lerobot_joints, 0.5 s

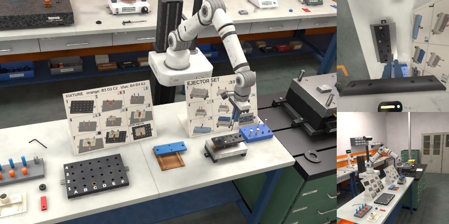R joints -7 39 87 0 55 96, 658 79 191, 0 0 -100, -100 -2 0, 8. Torso joints 562. Base. Camera 1645 -670 1150, -72 29 -63, 32 95 8
{"j1.pos": -7.4, "j2.pos": 39.0, "j3.pos": 86.6, "j4.pos": 0.4, "j5.pos": 54.6, "j6.pos": 95.9, "grip.pos": 7, "t1.pos": 562.0, "forward.pos": 0.0, "left.pos": 0.0, "turn_left.pos": 0.0}

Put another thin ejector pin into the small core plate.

{"j1.pos": -2.4, "j2.pos": 41.6, "j3.pos": 83.7, "j4.pos": 0.2, "j5.pos": 54.6, "j6.pos": 91.2, "grip.pos": 0, "t1.pos": 562.0, "forward.pos": 0.1, "left.pos": 0.1, "turn_left.pos": 0.0}
